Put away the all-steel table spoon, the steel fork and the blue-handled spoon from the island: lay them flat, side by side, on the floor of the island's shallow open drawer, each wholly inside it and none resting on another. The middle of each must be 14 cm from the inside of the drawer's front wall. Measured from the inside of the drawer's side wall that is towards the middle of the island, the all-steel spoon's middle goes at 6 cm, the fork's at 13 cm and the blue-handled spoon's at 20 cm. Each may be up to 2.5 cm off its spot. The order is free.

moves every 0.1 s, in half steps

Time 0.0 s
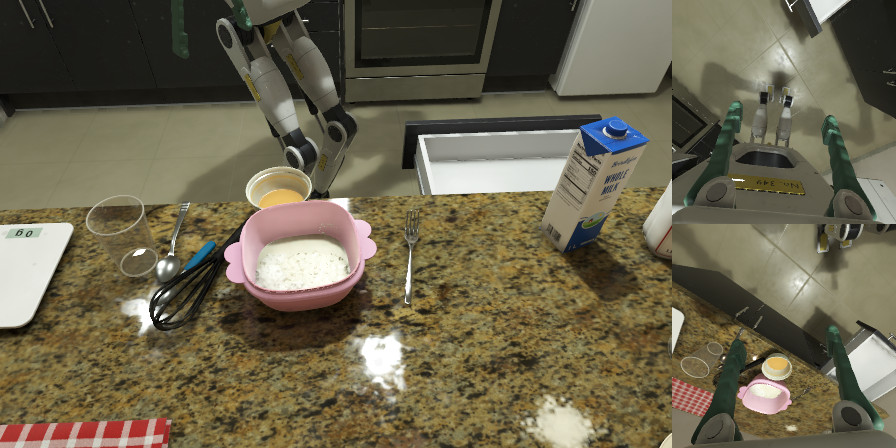C547 R439598458500600500568500573124e379500498 L518567555500600500431499427124e562491614

R500500500500500500460
R497508490500492500460
R492520475497478500460
R490530464494468500500
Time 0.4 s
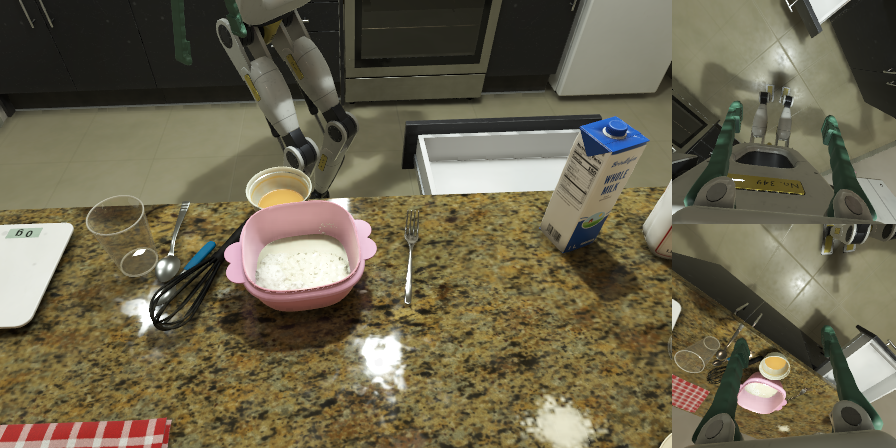C547 R438601455500600499560501580106e379501497 L518567555500600500432499427124e562491614

R489532459493464501460
R487530463494464502460
R490526467494462502460
R490526467493462501460
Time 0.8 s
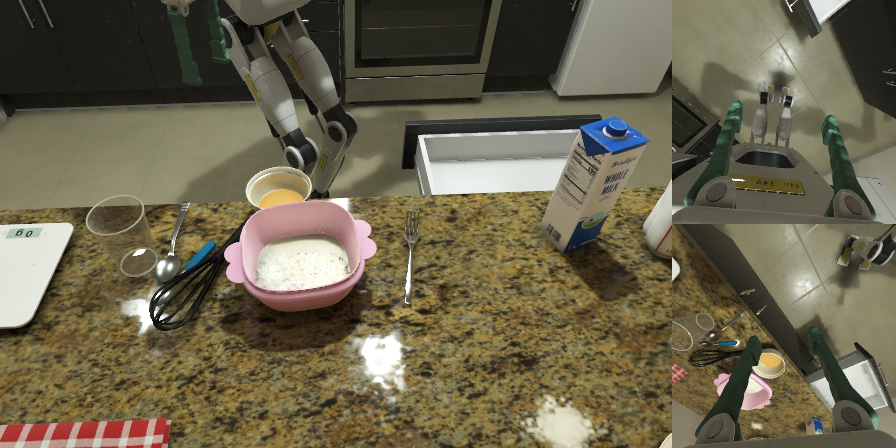C547 R436606448500600496539504592074e380503494 L518567555500600500432499427124e562491614

R491524468493462501460
R491524471493462504465
R491522471493462504500
R491522471493464504500
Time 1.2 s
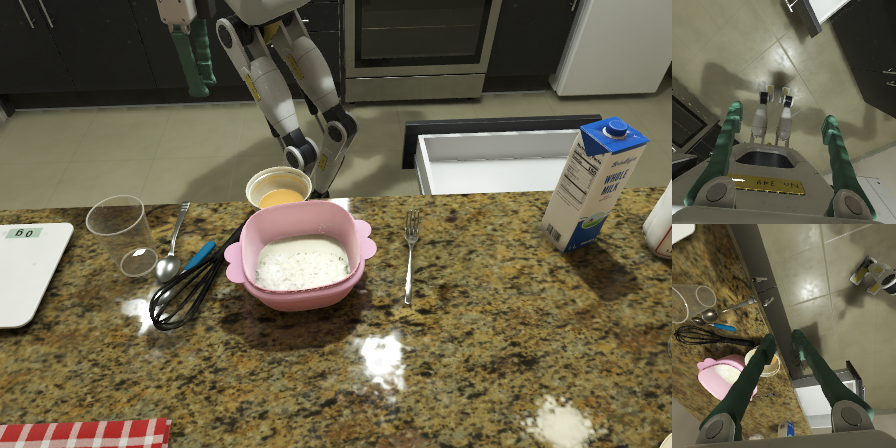C547 R434612440500600490508510599026e381505492 L518567555500600500432499427124e562491614

R491522471493464504500
R492522472494462505500
R491522474494462505500
R494520474494462505500
